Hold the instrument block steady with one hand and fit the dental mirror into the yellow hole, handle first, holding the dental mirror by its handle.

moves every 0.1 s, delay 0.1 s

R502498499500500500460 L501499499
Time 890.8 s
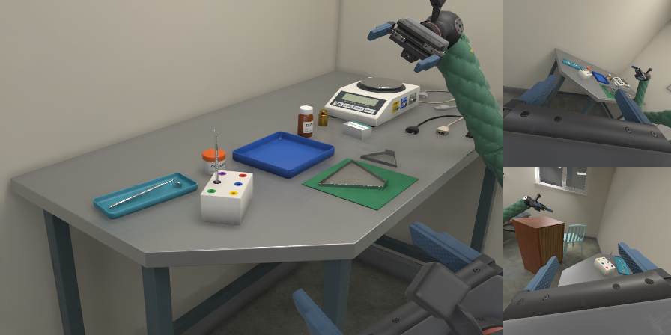C524 R574561524431507428432459561110e685659568 L524571349464507593587467537110e644636262

R501498499490501490460
R501498499476503474460 L502498499
R502499500465504462460
R502499499462504458460e523478519
R502499499462504459478
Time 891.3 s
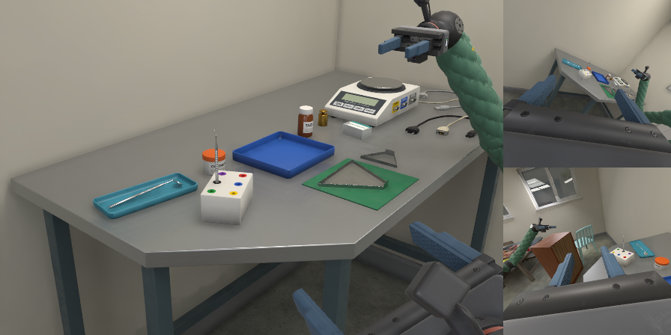C524 R574561524431507428428502569050e690656571 L524571349464507593587467537110e644636262

R501498499462504460500
R501498500461504459500e522473518
R501498500461504458500
R502498500462504458500
R502498499462504459500
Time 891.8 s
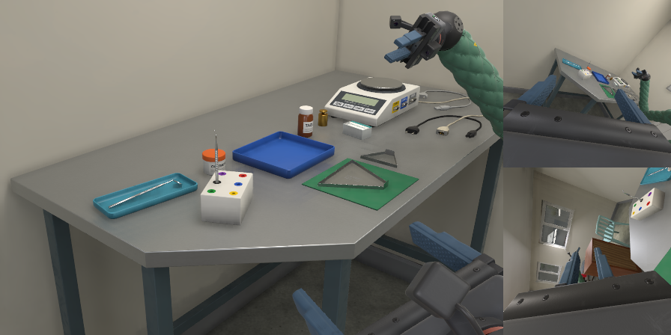C524 R574561525431507428475591533028e703643580 L524571349464507593587467537110e644636262

R501499499462504459500e521466518 L501499499
R501499499462504459500
R501498499472503469500
R502498499486501485500
hold
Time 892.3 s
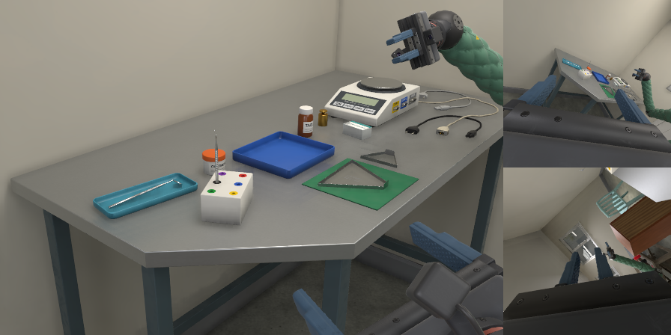C524 R574561524431507428537589474028e714627587 L524571349464507593587467537110e644636262

hold
R501498499
hold
R502498499
R503497498
R503496498
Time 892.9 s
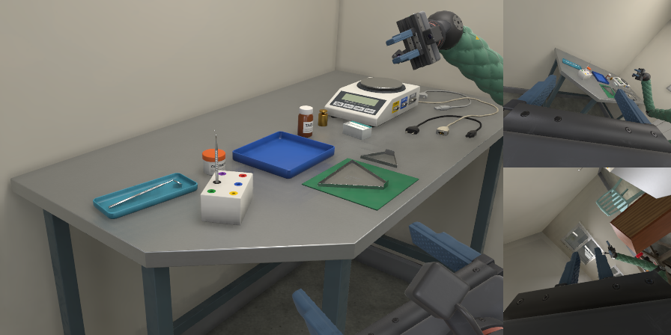C524 R575561524431507428537589473028e714627587 L524571349464507593587467537110e643636262

hold
hold
R490502498501502497500 L498502508500501501500
R477505497502505493500 L494505517500503502500
R462510495503507489500e470465524 L488510529499504502500
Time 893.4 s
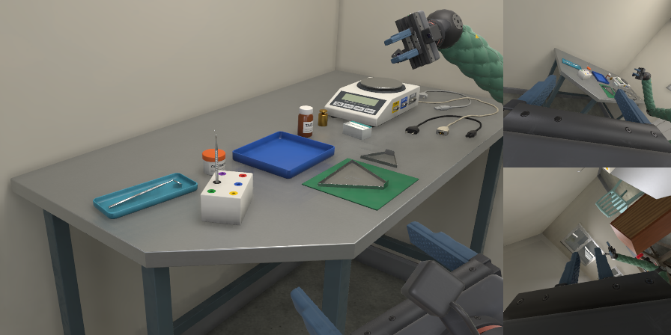C524 R572562524430510429539588473028e714625589 L523572351465507593588468536110e643636263

R452513494503509487500e454469523 L485513537499505503500
R446514493504510485500e445466524 L483515542499506503500
R447513493504510485500e443463522 L483515542499506503500
R447513493504510485500e441459519 L484514543498506503500
R448514494504511485500e442454516 L485515543498505503500
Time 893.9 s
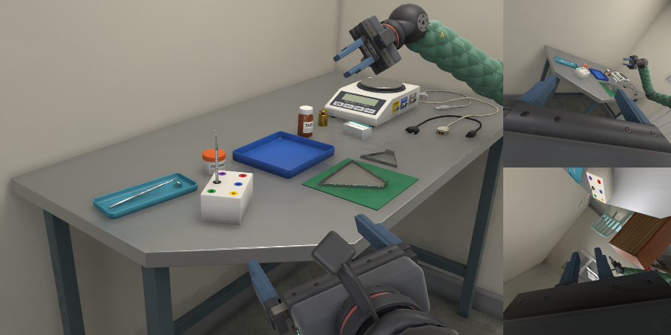C524 R545569521426531441556577471028e693608601 L514580371474507596592473527110e631640276

R447514494504511485500e440447513 L484514543499505503500
R447514493504510485500 L484515543499505503500
R447515493504510485500e434450502 L483515544499506503500
R448516493504510485500 L484515544499506503500
R449516494504511485500 L485515543499505503500
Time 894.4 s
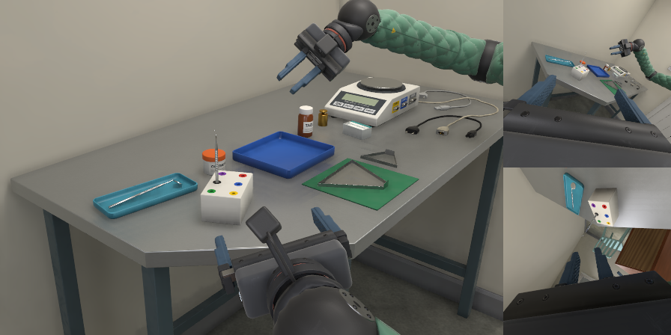C524 R520577519428553455568564465028e663584606 L506588392483508598596478519110e618641293

R449516494505511484500 L485514543499505504500
R450517494505511484500 L485514543498505504500
R451518494504510484500 L486515544498505503500
R453518494504510485500 L487516543499505503500
R455517495504510485500 L487515542499505503500
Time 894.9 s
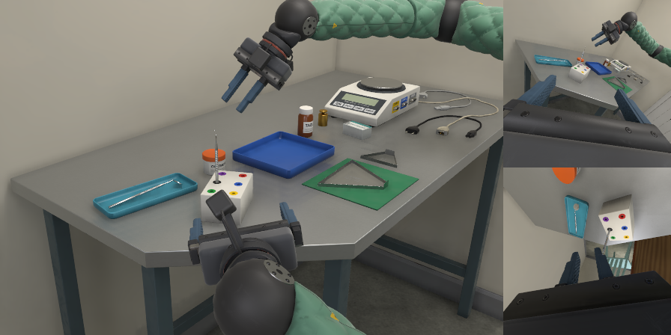C524 R490589516441576473577543454028e632555601 L497598418493510599598484508110e607640311

R457518495505511484500 L487514543499506503500
R459519495505511484500 L488515544498506503500
R462521494504511484500e439454446 L489517544498506503500e480490546
R465521495504511484500e440460442 L489516544498506504500e481488548
R469520496504511484500e443468439 L491516545498506504500
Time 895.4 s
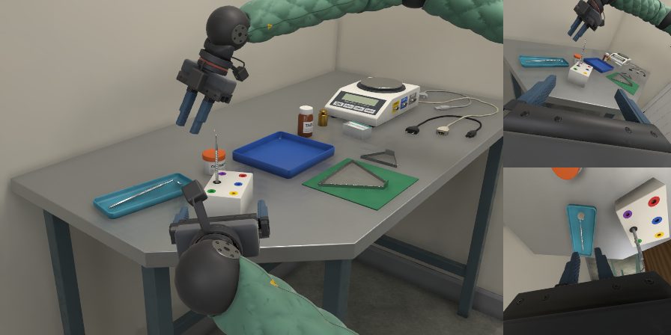C524 R467601514462592488577524441028e603531581 L490607441504512599599490497110e598637330

R474522497504510484500e445475436 L492516545498506504500
R478521497505510484500e448481433 L493516546498507504500
R482521497505511484500e448491431 L495516546498507504500
R487523498504511484500e454507439 L498517544498507504500
R491522499504509486500e458521449 L501516541498507504500
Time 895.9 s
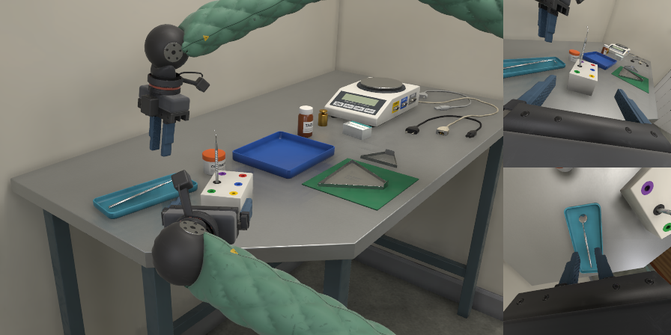C524 R454614513490600499569506428028e578516552 L486617466516515598599497485110e590629353

R495522499503506490500e468527464 L503512534499505503500
R498519499502503495500 L504508523
R501511500 L503502512
L502499502
R502497499
